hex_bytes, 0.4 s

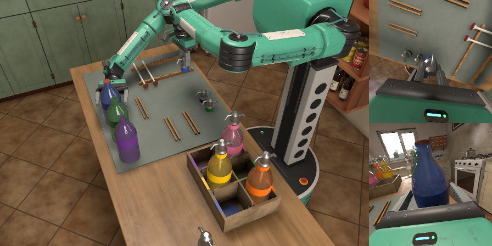R -305 937 1043, 11 -1 -99, -99 -1 -11, 100. L -11 859 1205, 5 100 -8, -50 9 86, 27. Base. Camera 1055, -1 71 70, 100 2 0

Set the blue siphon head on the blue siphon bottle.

80C805806800800800166800800800800800800FFF800800800
